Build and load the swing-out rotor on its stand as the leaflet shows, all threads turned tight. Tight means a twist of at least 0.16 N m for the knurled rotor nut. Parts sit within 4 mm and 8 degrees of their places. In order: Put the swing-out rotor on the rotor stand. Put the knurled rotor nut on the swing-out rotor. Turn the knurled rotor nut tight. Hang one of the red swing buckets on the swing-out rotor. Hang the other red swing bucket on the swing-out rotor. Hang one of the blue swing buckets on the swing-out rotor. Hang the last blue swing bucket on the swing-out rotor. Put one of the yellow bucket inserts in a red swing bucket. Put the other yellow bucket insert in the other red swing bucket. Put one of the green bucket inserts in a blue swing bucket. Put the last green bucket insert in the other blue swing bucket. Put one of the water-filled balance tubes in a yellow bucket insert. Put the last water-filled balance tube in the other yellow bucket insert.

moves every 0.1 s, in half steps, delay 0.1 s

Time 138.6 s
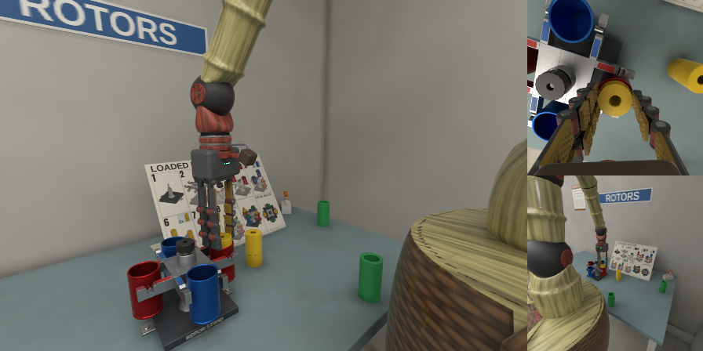C510 R477553370500600501552499585042e534401338

R504496499500500500500
hold
hold
hold
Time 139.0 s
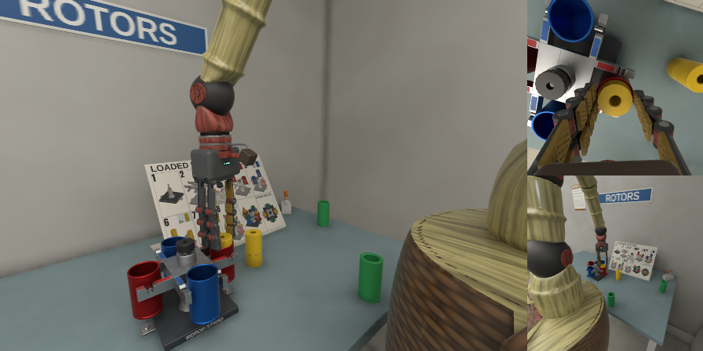C510 R478553370501600501552499585051e534401338

hold
hold
R502474499500500500507
R506452505
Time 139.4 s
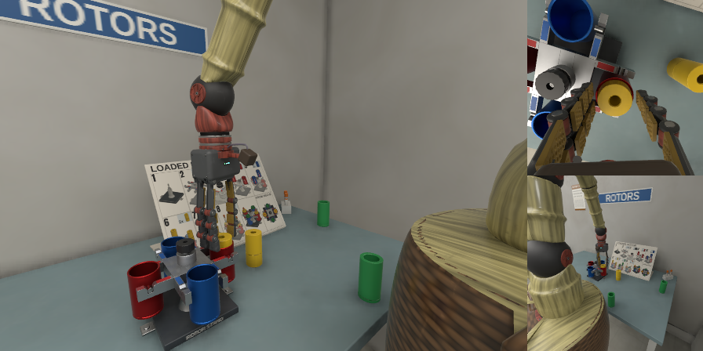C510 R478553370501600501552499585055e534401338

R518444526
R532456551
R542480577
R549504594
